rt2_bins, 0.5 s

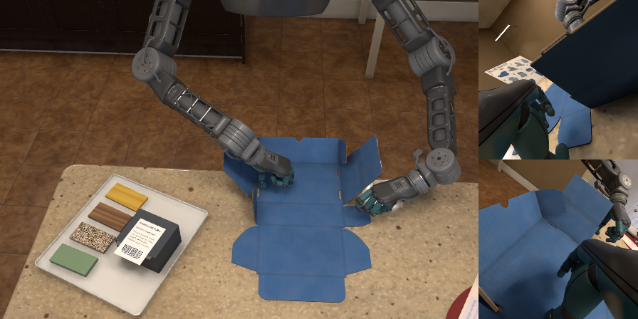R 507 29 27, 0 0 -100, -3 100 0, 34, tips 11 15 125, 16 84 126, 6 44 74, -10 40 66. L 593 279 29, 14 -36 -92, -34 86 -38, 29, tips 16 -16 107, 16 -78 107, 6 -44 74, -10 -40 66. Base. Camera 1453 26 1150, -67 -7 -74, -8 100 -2

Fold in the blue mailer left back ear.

0 65 140 124 128 128 128 125 129 121 127 127 133 127 128 128 128 128 128 128 127 127 119 128 128 128 177 128 128 128 128 128 128 128 128 128 128 128 128 128 128 128
